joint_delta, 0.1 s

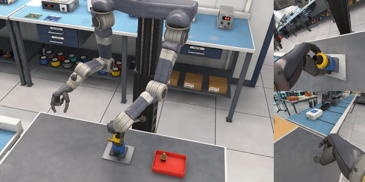R joints -69 -1 66 109 -25 -66 82, 504 -247 190, 52 24 -82, 42 -91 0, 22, tips 15 21 124, 16 72 125, 6 43 74, -10 40 66, -21 39 60. L joints -5 45 -4 45 33 -112 -122, 486 85 125, 0 0 -100, 72 69 0, 65, tips 14 -7 125, 24 -86 126, 6 -87 126, -10 -41 60, -22 -40 54. Torso joints 797. Base. Camera 1399 535 1167, -75 -30 -60, -40 92 4

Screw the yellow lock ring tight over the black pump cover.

R500499500500500500501501t500500500i500499500m500500500r500500499l500500500 L502408572646510565699501t501500500i500500500m500499500r500500504l500500503 B500500500
